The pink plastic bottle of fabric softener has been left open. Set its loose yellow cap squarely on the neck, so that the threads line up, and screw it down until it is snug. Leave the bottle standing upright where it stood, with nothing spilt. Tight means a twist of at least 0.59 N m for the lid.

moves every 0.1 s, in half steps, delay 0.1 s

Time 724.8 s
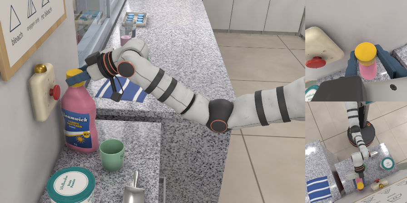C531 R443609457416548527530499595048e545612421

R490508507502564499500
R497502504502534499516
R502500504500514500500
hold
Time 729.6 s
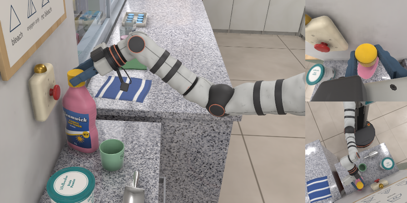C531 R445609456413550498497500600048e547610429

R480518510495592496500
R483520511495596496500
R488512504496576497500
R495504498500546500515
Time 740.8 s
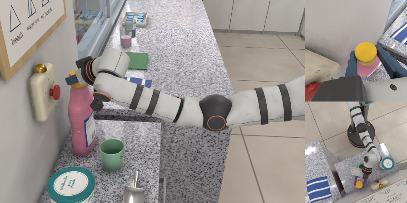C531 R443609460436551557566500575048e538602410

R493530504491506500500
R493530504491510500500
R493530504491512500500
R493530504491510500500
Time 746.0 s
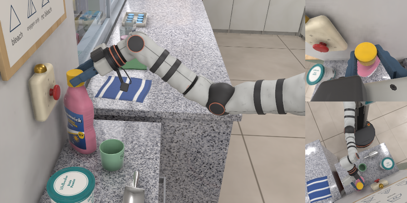C531 R446609456415550485484501599048e547607432

hold
hold
R499508498
R503506496
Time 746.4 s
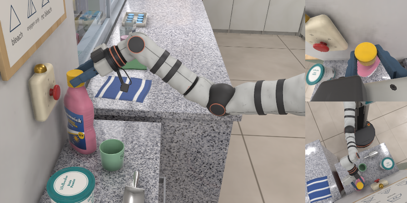C531 R446609456415550486484500599048e548607432

R504506495502490499500
R507504496502474499500
R510504497502470499500
R509504500502478499511
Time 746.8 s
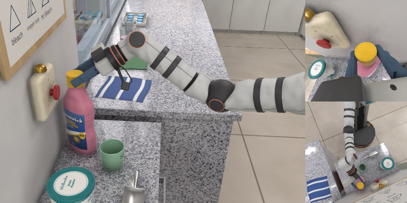C531 R447609455417550473469500595048e547603435

R506504499502488499500
hold
hold
hold
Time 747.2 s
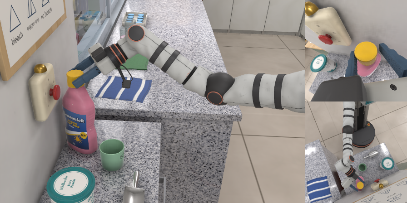C531 R447610455419550469464500593059e547601436

R501500497501504502500
R501500497501508502500
R503500496502506499500
hold
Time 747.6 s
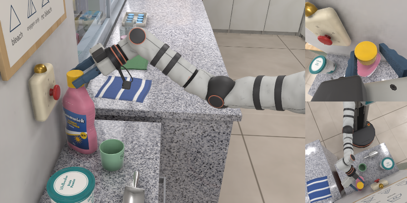C531 R447610455418550472468499595059e548603436

hold
R501494497498500501500
R499492498498500501460
R501494497500500500460
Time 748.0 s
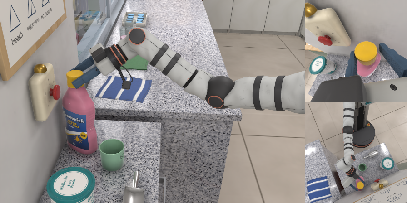C531 R447610455418550472468500595059e548603435

R503496496500500500460
hold
R502496499500500500490
R504496498500500500490
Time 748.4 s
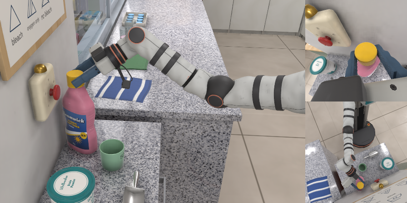C531 R447610455418550472468500595048e547603435

R503498496501500502490
R502502499500500500500
R500508500498500496500
R497516499
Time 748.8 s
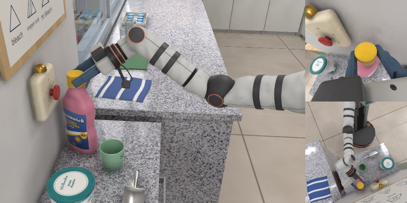C531 R447610455418550472468501595048e547602435

R497522499497502495500
R494526501496502493500
R492530502495502491500
R492530502495506491500
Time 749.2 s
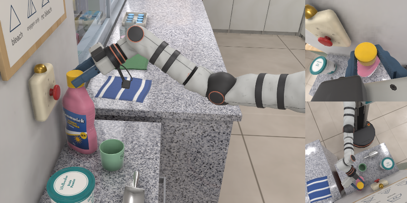C531 R447610455418550472468500595048e546600435

R492532502495510491500
R492532502495512491500
R492532502495512491500
R493532504495512491500
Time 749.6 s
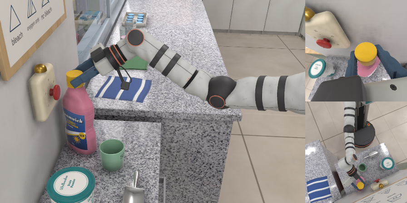C531 R446610455416550478475500597048e547603433

R495532503495510491500
hold
hold
R491544505492518489500
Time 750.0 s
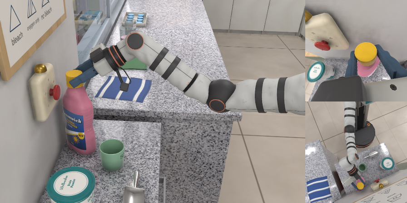C531 R446610456415550481479500598048e547604433

R488554506490532485500
R487560505492536484500
R490508503499500498500
R492508502497488499500
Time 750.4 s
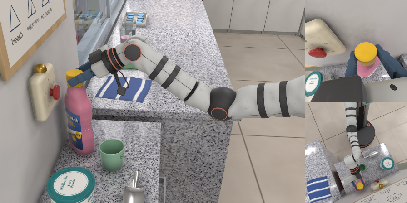C531 R444610456413550494493500600048e546608430

hold
R497510499
hold
hold
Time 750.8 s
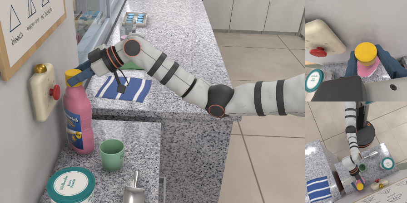C531 R444609457414550492492501600048e546607430

R498508501
R503504496503500501500
R509500491
R507494492503498501500
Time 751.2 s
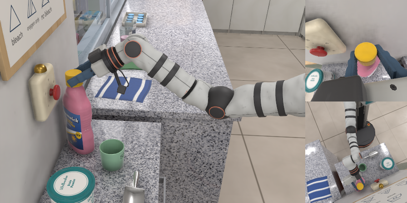C531 R444610456413550493492500600048e547609430

R508488494503496501500
R515484494503490501500
R522482495503482501500
R529482496503472501500
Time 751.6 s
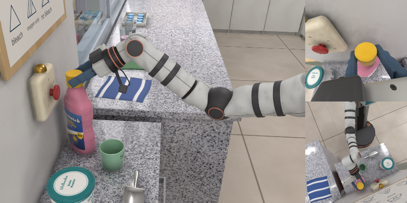C531 R445609456415551488486500599048e548609431

R537486497502464504500
R540486499502462504500
R536488499501464502500
R528490497503472501500
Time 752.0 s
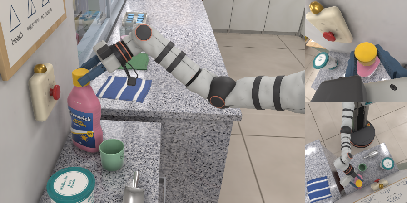C531 R453608456422551463457500590048e550602440

R521490496502480504500
R513490495502490504500
hold
hold
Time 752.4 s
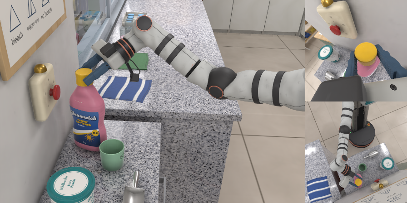C531 R455608456426551456449500586048e550599441

R505490497502500504500
hold
R505492497
hold
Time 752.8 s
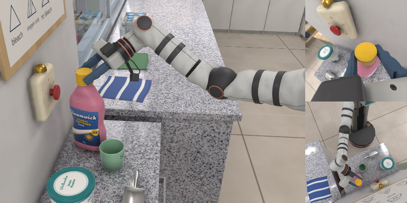C531 R455608456426550456449500586048e550599441

R507496496502500504500
R508502498
R506502499
R506500499501500502517
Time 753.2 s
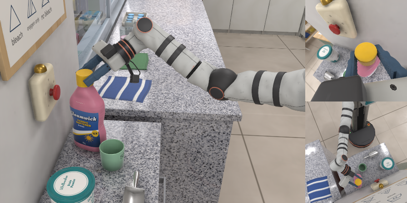C531 R455610456425550456449499586048e550600441

R504502495500500500500
hold
hold
hold
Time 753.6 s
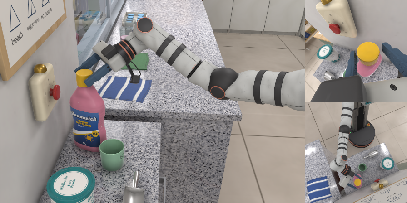C531 R455610456425550456449499586065e550600441

R503502496500508500500
R503500489501518502500
R496500488501540502500
R485500492499566503500
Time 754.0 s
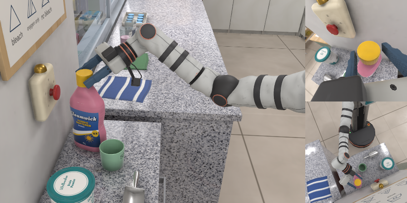C531 R455610455421550465459499591065e553605441

R478498496498580505500
R476498501499586507500
R477500508499588507500
R480500513501588506500
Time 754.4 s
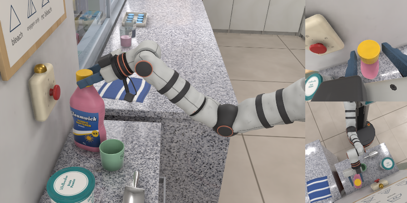C531 R450610456413546517519500598065e552620427

R483498515503582505500
R487496514505574504500
R492496511504566503500
R499496507504546503500
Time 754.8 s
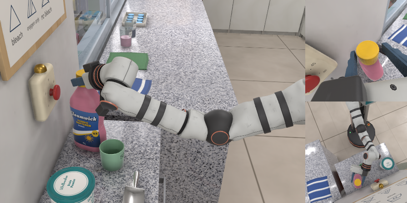C531 R447610460437543565572500570065e543613409

R503496505504526503500
R504496503503512501500
hold
hold
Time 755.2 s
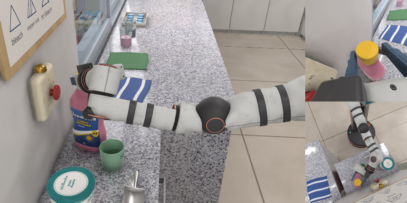C531 R447610461450541576583500555065e538602407

R504498498500498500496
R504498503497496499500
R505496506497496499460
R505498504498498501460
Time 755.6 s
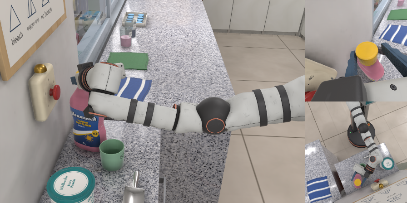C531 R447609462448542574582500557048e538603407

R503498501500500500460
R502498499500500500490
R502498499500500500490
R504492498500498500490
